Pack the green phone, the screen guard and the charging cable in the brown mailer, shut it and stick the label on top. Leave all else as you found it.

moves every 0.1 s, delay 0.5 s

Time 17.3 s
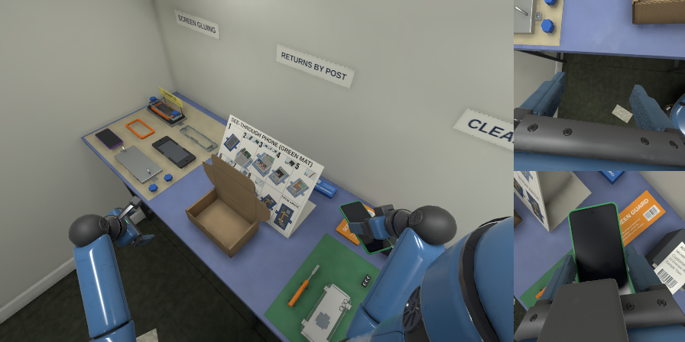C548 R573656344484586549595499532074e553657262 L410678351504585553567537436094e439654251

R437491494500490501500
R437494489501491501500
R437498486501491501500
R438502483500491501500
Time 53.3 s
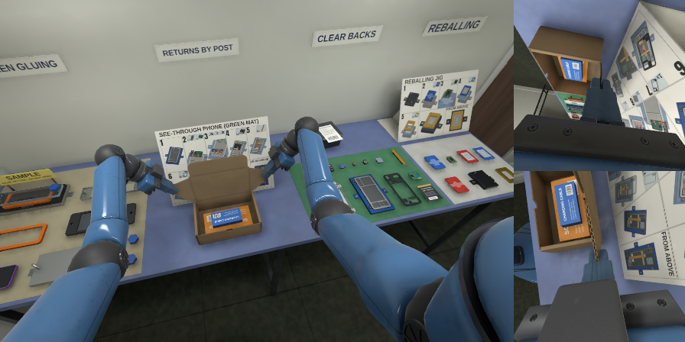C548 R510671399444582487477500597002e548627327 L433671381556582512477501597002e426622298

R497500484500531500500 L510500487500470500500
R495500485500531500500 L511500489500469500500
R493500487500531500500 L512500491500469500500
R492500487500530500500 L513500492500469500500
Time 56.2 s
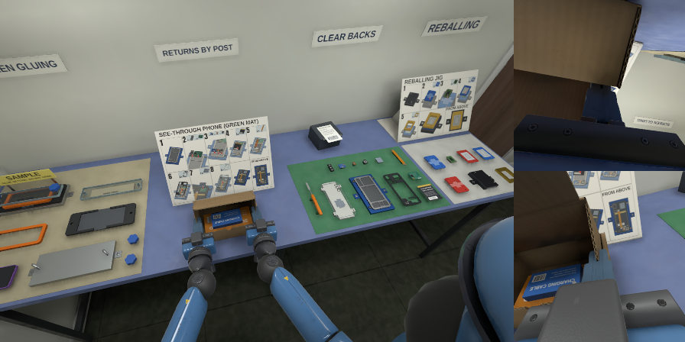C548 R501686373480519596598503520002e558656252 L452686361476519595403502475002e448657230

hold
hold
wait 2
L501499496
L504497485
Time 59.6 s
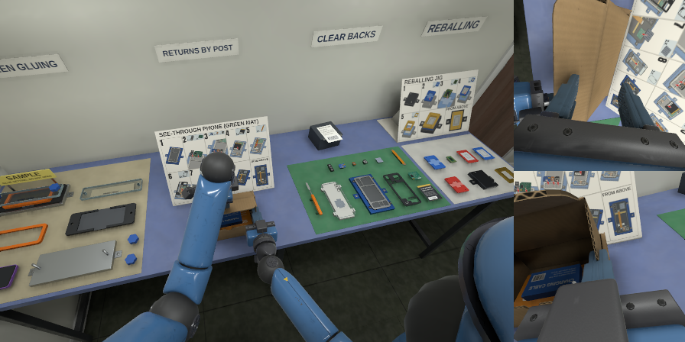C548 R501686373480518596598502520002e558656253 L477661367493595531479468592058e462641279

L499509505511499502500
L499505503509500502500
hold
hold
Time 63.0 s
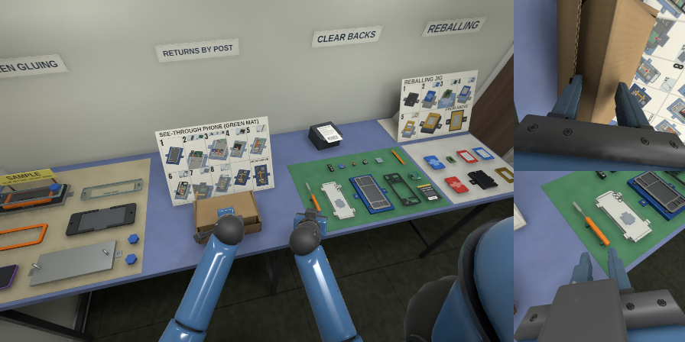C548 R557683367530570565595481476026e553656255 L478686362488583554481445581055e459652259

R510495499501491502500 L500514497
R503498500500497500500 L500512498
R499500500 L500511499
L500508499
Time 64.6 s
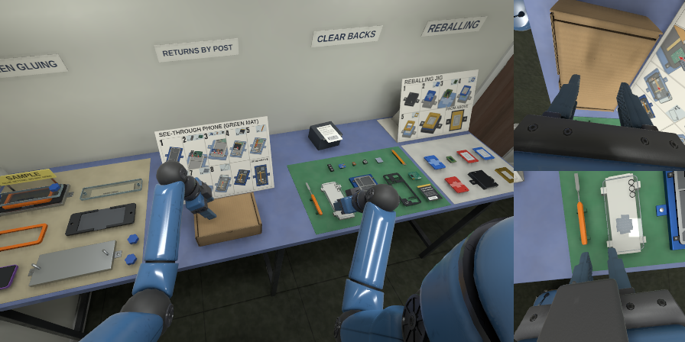C548 R576681373486587548596500528026e558655274 L463677369535593515476494597055e446640283

hold
hold
hold
hold
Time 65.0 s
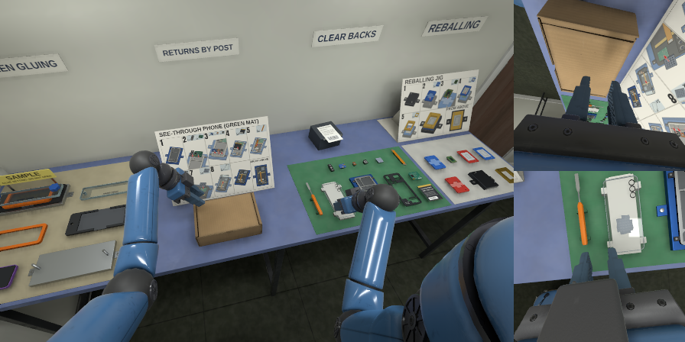C548 R576681373486587548596500528026e558655274 L456672373549586512477500597028e440635288

hold
hold
hold
L501501500
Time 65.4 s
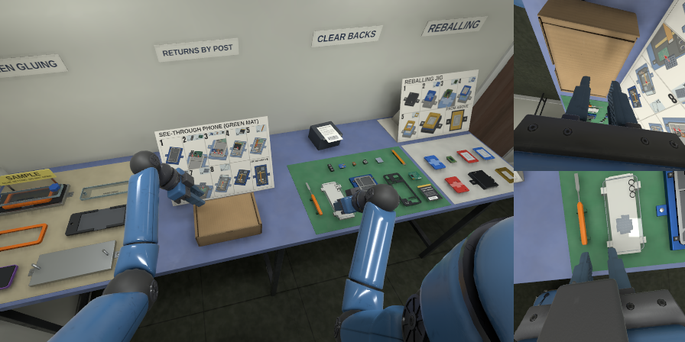C548 R576681373486587548596500528026e558655274 L456673373549587512477500597028e440635288

hold
hold
hold
B500497504
B501489516
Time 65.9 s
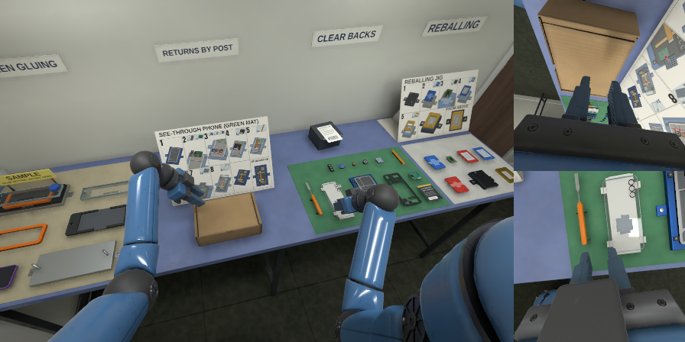C548 R576681373486587548596500528026e558655274 L456673373549587512477500597028e440635288

B503478533
B505468548
B507461558
B508457565
B508456568
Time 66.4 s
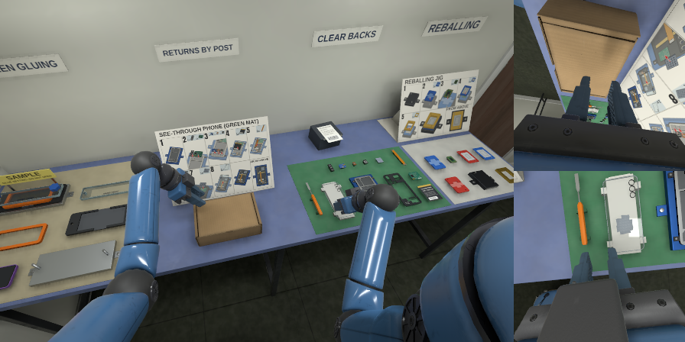C548 R576681373486587548596500528026e558655274 L457673373549587512477500597028e440635288

B507458565
B506462559
B505469549
B504478535
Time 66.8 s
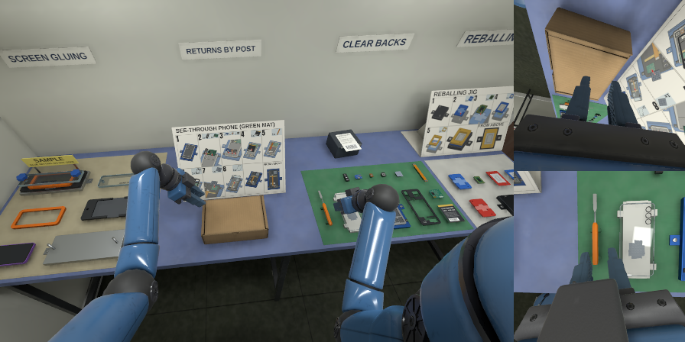C548 R576681373486587548596500528026e559655277 L457673373549587512477500597028e441635288

R499499499 B502489518
hold
hold
hold
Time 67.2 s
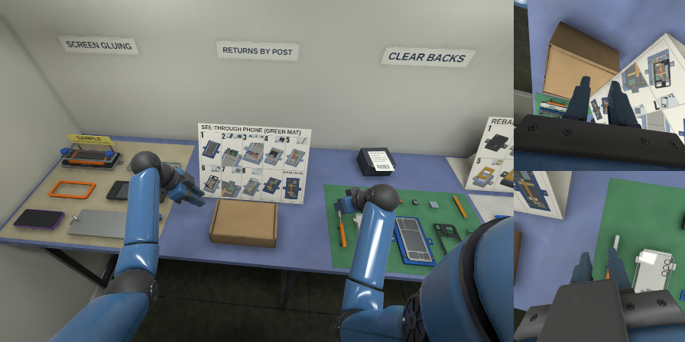C548 R576681373486587548596500528026e557655274 L456673373548587512477500597028e439635288

hold
hold
hold
hold
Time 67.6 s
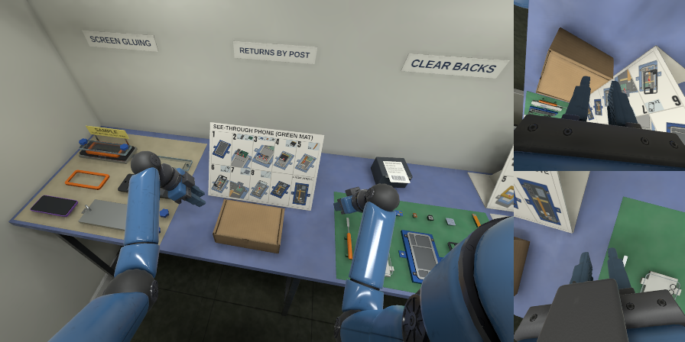C548 R576681373486587548596500528026e557655273 L456673373548587512477500597028e439635287

hold
hold
R511498503504494497500
R526498509508486494500
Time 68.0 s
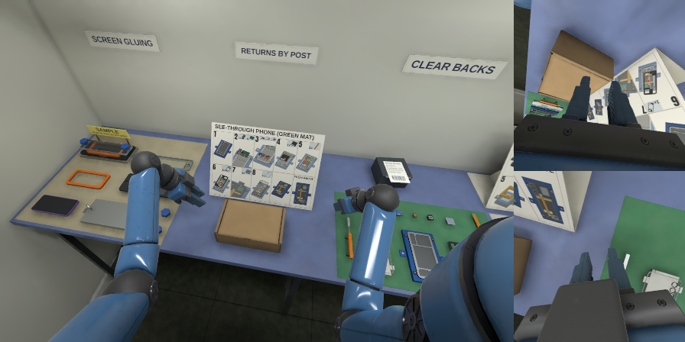C548 R576681373486587548596500528026e558655274 L457673373549587512477500597028e440635288

R543499515512479490500
R555499519517475485500
R561501521520474480500
R562503522521475477500
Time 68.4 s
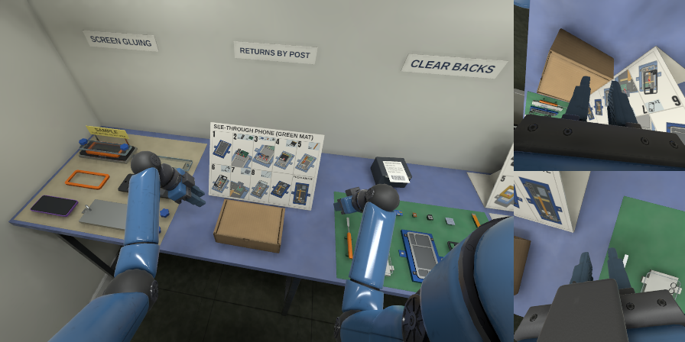C548 R576681373486587548596500528026e558655274 L457673373549587512477500597028e440635288

R562504522521478473500
R563504521520482470500
R563504520518487467500
R561504519516490466500
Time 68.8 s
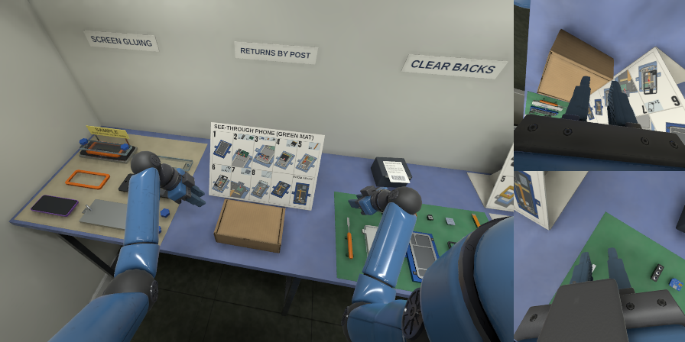C548 R593681379483579559583479552026e563654278 L457673373549587512477500597028e440635288

R550502515511494471500
R535500510507498479500
R517500505503500488500
R504500501
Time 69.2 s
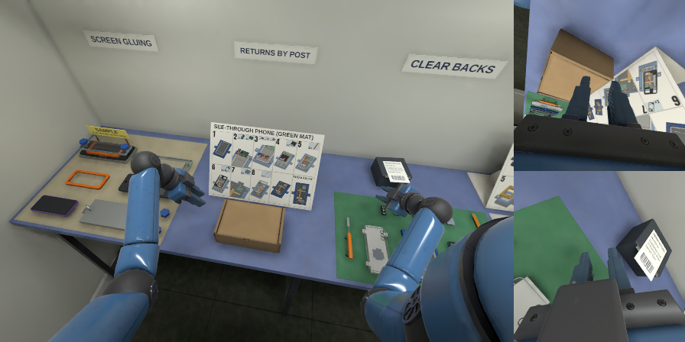C548 R621682389488564576545435561026e575650285 L457673373549587512477500597028e440635288

hold
hold
R501506508
R503512516
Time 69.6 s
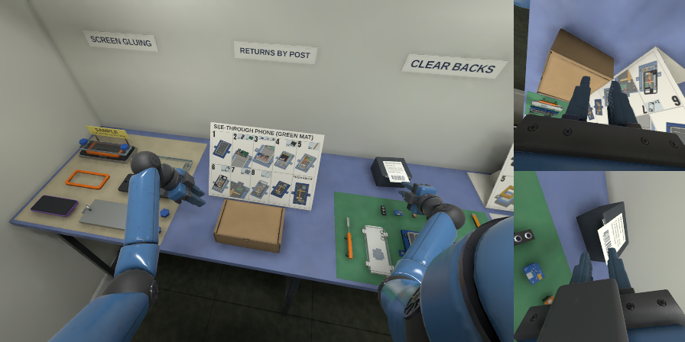C548 R642684396504551586506414550026e583646290 L457673373549587512477500597028e440635288

R503511520
R503507519
R502504518
R501500516
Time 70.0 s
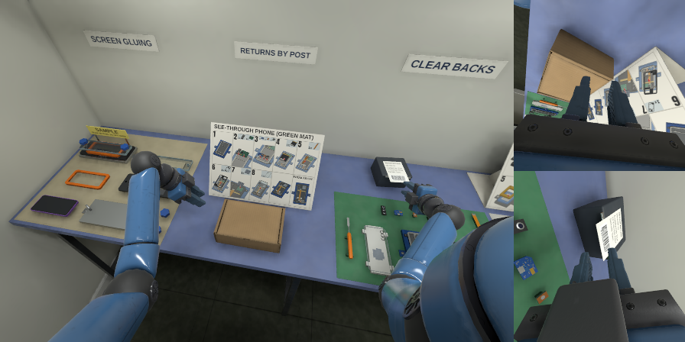C548 R644684396506550586503414550026e583646290 L457673373549587512477500597028e440635288

R501495511
R500492506
R500494502
hold
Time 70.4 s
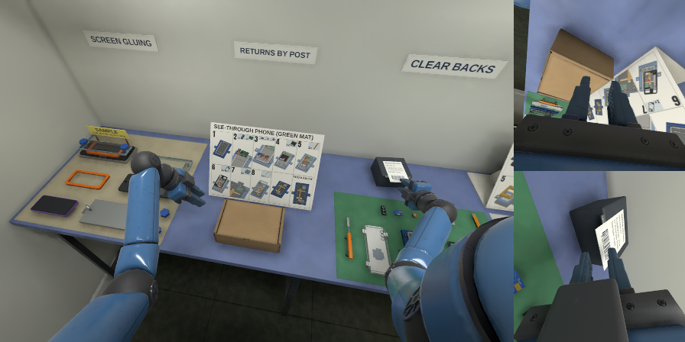C548 R645688404506550586503413550026e587641297 L457673373549587512477500597028e440635288

hold
R500500500500500500495
hold
hold
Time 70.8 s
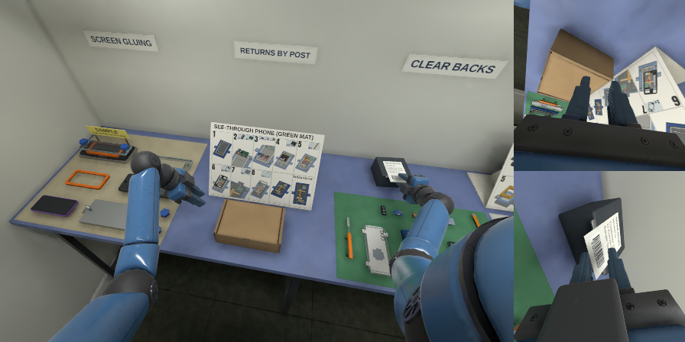C548 R645686410506550586503414550026e590637301 L457673373549587512477500597028e440635288

hold
R500499500500500500495
hold
R500499500500499500495
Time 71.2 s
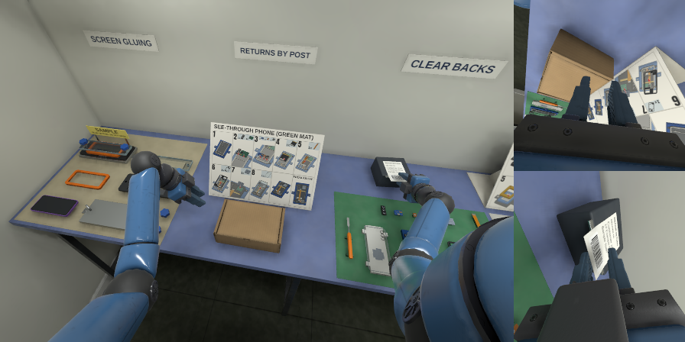C548 R645686410506550586503414550026e590637301 L457673373549587512477500597028e440635288

hold
R500500499500500500497
hold
R500500500500500500497
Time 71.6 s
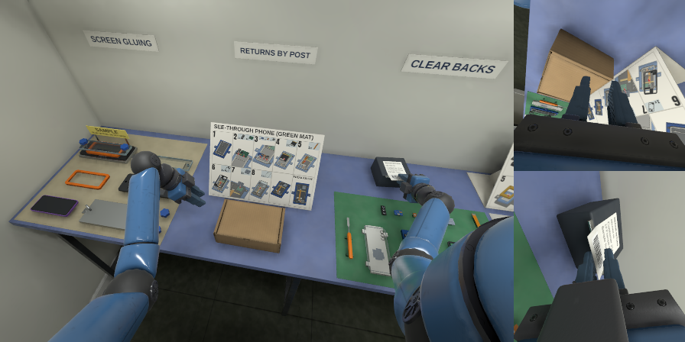C548 R645686410506550586503414550016e590637301 L457673373549587512477500597028e440635288

hold
R500501499500500500500
hold
hold
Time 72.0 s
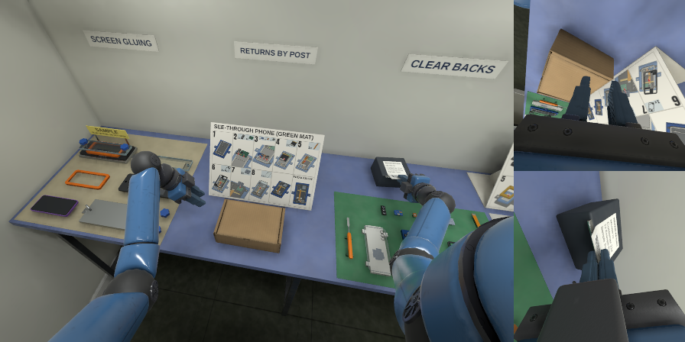C548 R645686410505550586503414550006e590637301 L457673373549587512477500597028e440635288

hold
R500491501 L507499499500503500500
R500481503 L516499499500508500500
R500473506 L526500499500513500500
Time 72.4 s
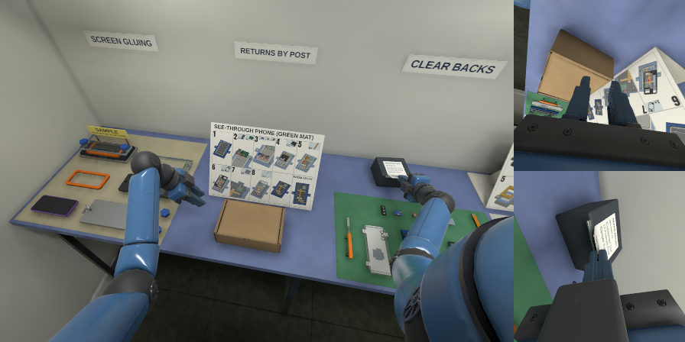C548 R645686410505550587503413550000e590637301 L457673373549587512477500597028e440635288

R500471508 L534500498500516500500
R501469511 L538499498500518500500
R500472511 L537499498500518500500
R491480505499499501500 L528499499500514500500
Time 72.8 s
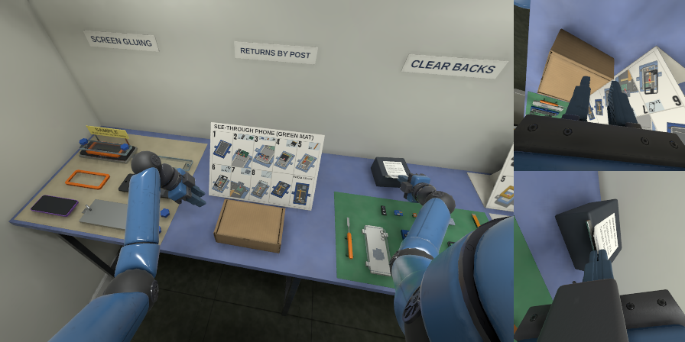C548 R645685410505550586503413550000e590637301 L458673373549587511479500598028e440635288

R480488497498498501500 L519499499500509500500
R465492489496497501500 L509499498500505500500
R454492483494496502500
R450492480493496502500
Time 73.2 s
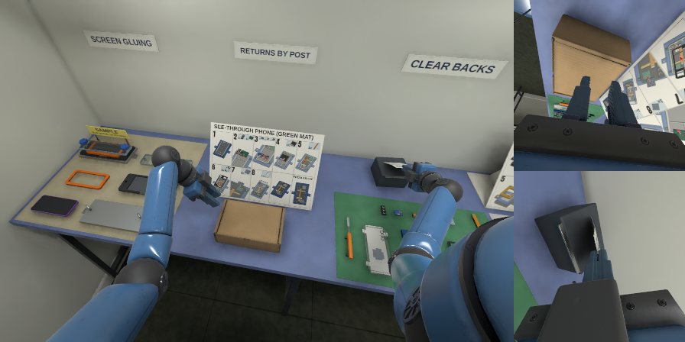C548 R645672413506550586503413550000e590637303 L472673372550587499502500600028e446631294

R450493479493496502500
R451494478492495502500
R453494477491495502500
R453495475491496501500
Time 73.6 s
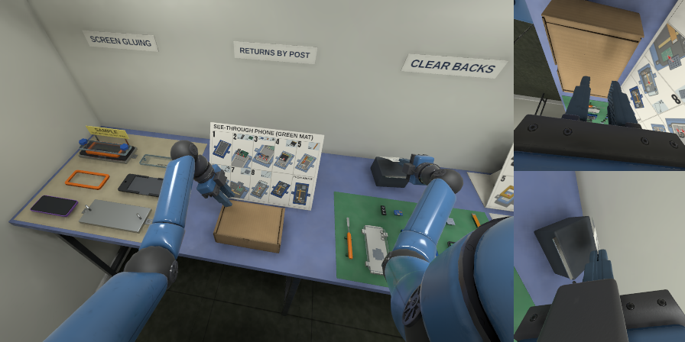C548 R636666412502553585503415553000e585640300 L481673372549587491518500598028e450627297

R453495474491497499500
R453495474491498498500
R454496473492499498500
R454497473493500497500 L500500500
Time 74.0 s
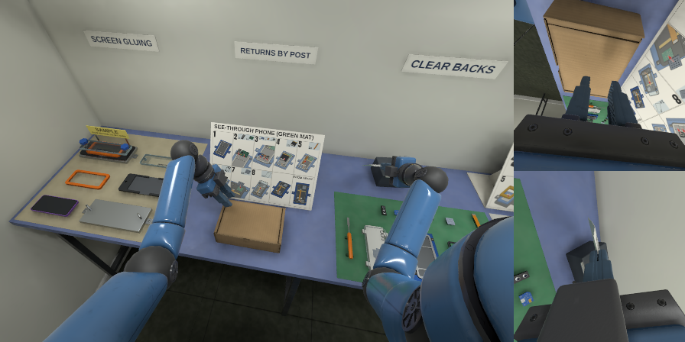C548 R615663403496563578502422563000e575647293 L481673372549587491518500598028e450627297

R455498473494501496500
R456500474496502495500
R455501475498503494500
R454501477501504495500
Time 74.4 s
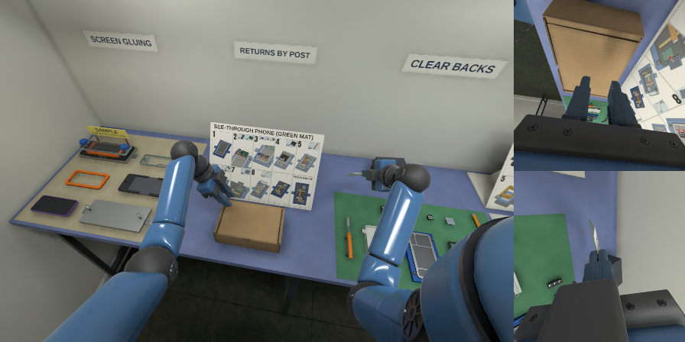C548 R595660392494573569498431573000e566652287 L481673372549587491518500598028e450627297

R453503479504504496500
R453505482506504497500
R453505484507504497500
R453506486508504499500
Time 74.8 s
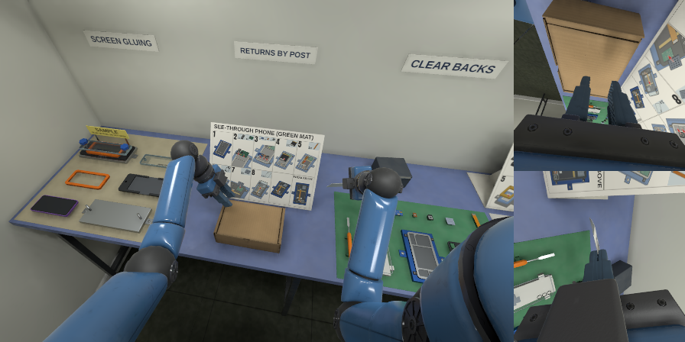C548 R575660380501578562496438578000e557655277 L481673372549587491518500598028e450627297

R451508488509504500500
R450508490509503501500
R450508491509502502500
R450508491508502502500
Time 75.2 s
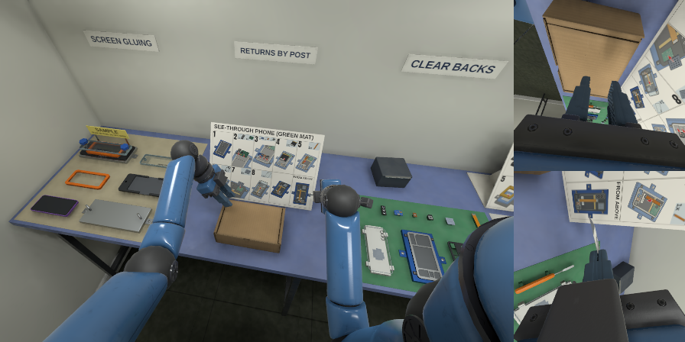C548 R555661370510575566497434575000e552657262 L481673372549587491518500598028e450627297

R450509492508502503500
R450509493508502504500
R451509493508502503500
R459507494506501503500
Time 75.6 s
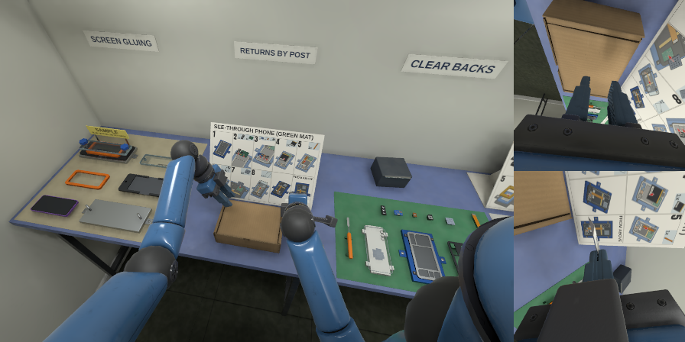C548 R533664365516565574500425566000e555656254 L481673372549587491518500598028e450627297

R470506496504500503500
R484503498502500502500
R495500499
hold
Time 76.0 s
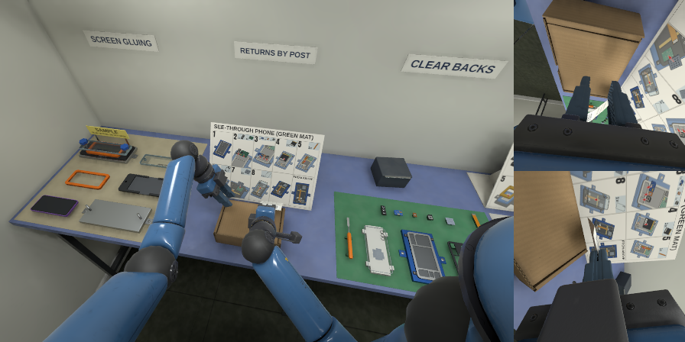C548 R511668361516556582505417556000e555656257 L481673372549587491518500598028e450627297

hold
hold
R500508499
R499517498 L501500500
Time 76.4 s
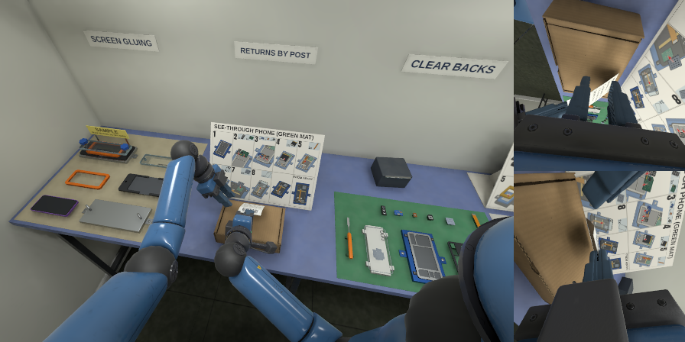C548 R497670359516550585509413549000e550657261 L481673372549587491518500598028e450627297

R499520495 L510504498
R499519493 L521509496
R499519491 L531514494
R499520491 L536516493
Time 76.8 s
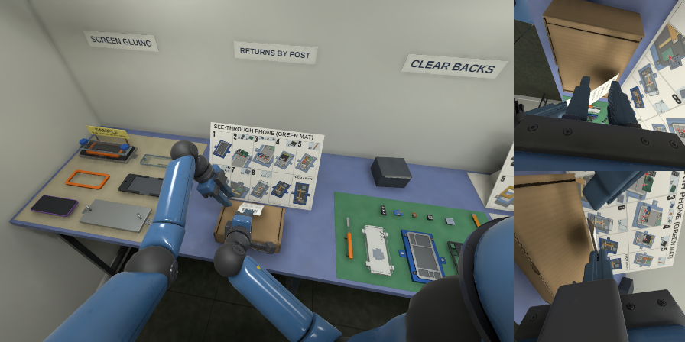C548 R497671359515550585509414549000e551657261 L481673372549587491518500598028e450627297

R499520494 L533517494
R499518497 L526518495
R499510498 L516519497
R500503499 L508519499
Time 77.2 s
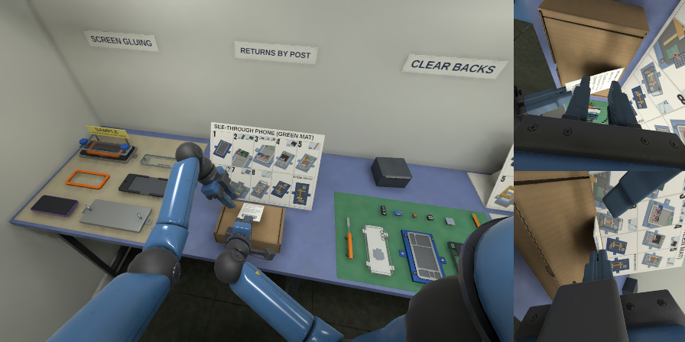C548 R497678357515550585509414549000e552657260 L486675371549587491518500598028e453628297

L503515500
R500501500500500500514 L501510500
L500505500
hold
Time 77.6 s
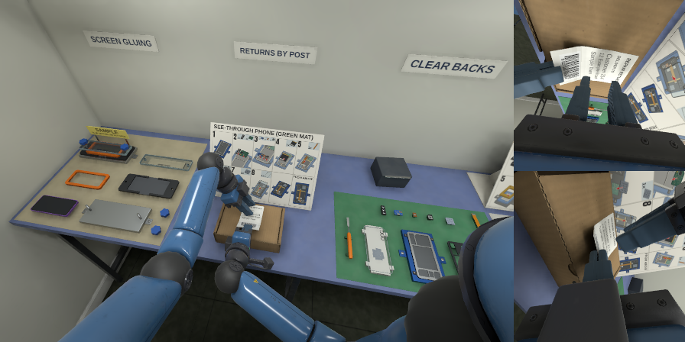C548 R496687354515550585509413549000e553657259 L500684369549587491518500598028e459629295

R500500500499500500500
R500499498
R502495491
R506490483
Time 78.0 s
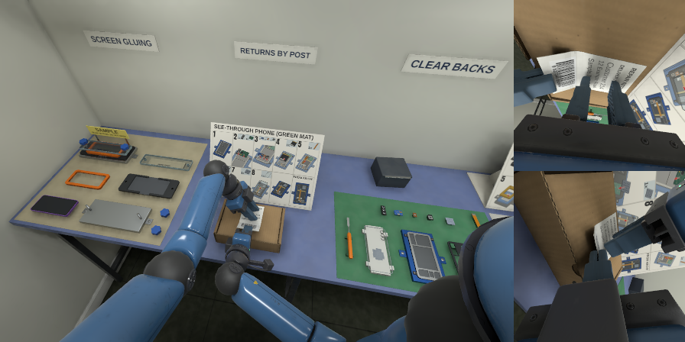C548 R496688354515549586509413548002e553657260 L502689369549587491518500598028e460628296

R517489479
R526490480 L500502499
R528493483 L499496497
R524495487 L498490492
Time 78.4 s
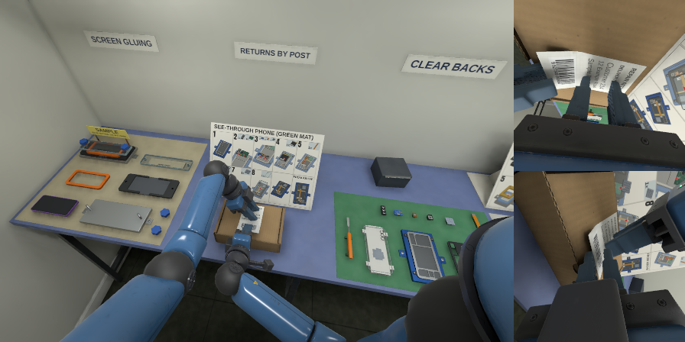C548 R496688354515550585509413549014e553657260 L502689369549587491518499598028e460629296

R514497493 L496491482500500500500
L495498474
L496508480501500499500
L498513491
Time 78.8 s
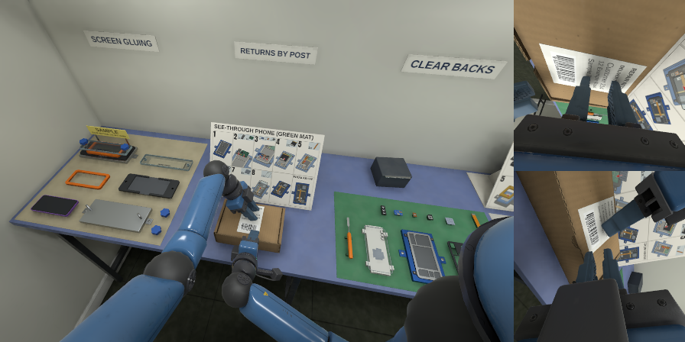C548 R503683346515550585509413549014e562656254 L502689369549587492518499598028e460629295

L499509498502500499500
L500503500504500499500
L500503500503500500500
hold
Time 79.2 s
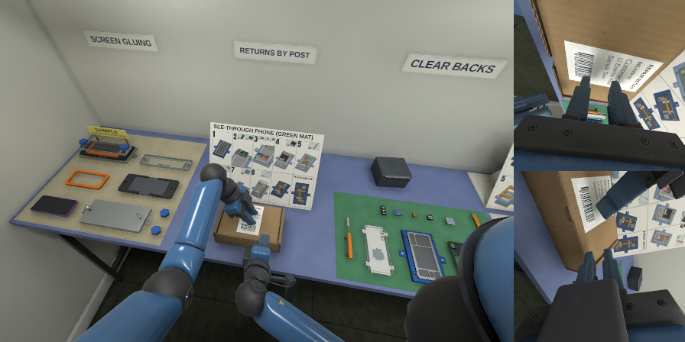C548 R510682342515550585509413549014e569655250 L500687360549587492518499598028e458638285

hold
R508495496500500500540 L500492500
R517489492500500500540 L498480502500500500532
R527483486500500500540 L490471508500500500500
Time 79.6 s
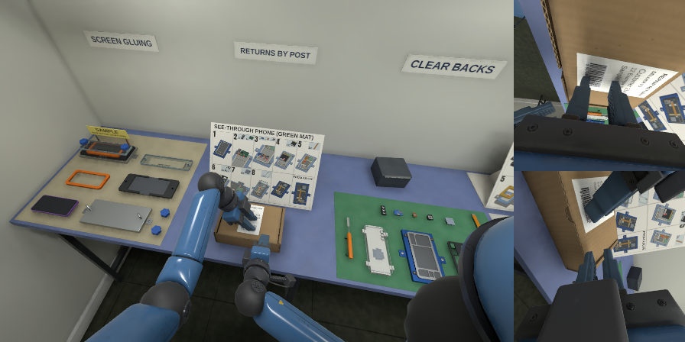C548 R509682342515550585509413549014e569655250 L500689359550586496518494598028e457640283

R533479482500500500539 L480468514498500501500
R529481484 L470469521497500501500
R520486490 L463474526497500500500
R510493496 L467481523497500500500
